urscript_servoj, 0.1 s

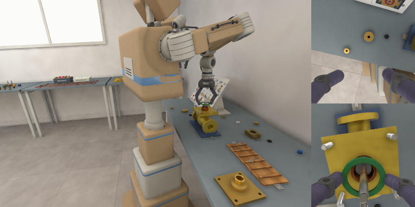R joints 105 3 -114 110 -64 7 42, 307 -89 176, -1 -1 -100, -89 45 0, 50, tips 0 -33 146, 0 34 146. L joints 128 31 -103 113 -84 32 -100, 342 225 360, 0 0 -100, 0 -100 0, 50, tips 0 33 146, 0 -33 147. Torso joints 638. Base. Camera -297 -807 504, 34 88 -34, 92 -38 -5
servoj([1.8321, 0.0565, -1.9811, 1.9205, -1.1224, 0.1168, 0.7315]) # right
rq_move(154) # right
set_thumb([0.000, -0.033, 0.146]) # right
set_index([0.000, 0.034, 0.146]) # right
servoj([2.2418, 0.5403, -1.8052, 1.9798, -1.4577, 0.5665, -1.7373]) # left
rq_move(155) # left
set_thumb([0.000, 0.033, 0.146]) # left
set_index([0.000, -0.033, 0.147]) # left
set_torso([0.638])
set_base([0.000, 0.000, 0.0000])

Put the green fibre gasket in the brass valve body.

servoj([1.8145, 0.0512, -1.9926, 1.9101, -1.1163, 0.1006, 0.7251]) # right
rq_move(183) # right
set_thumb([0.000, -0.005, 0.137]) # right
set_index([0.000, -0.007, 0.130]) # right
set_base([0.000, 0.000, -0.0005])
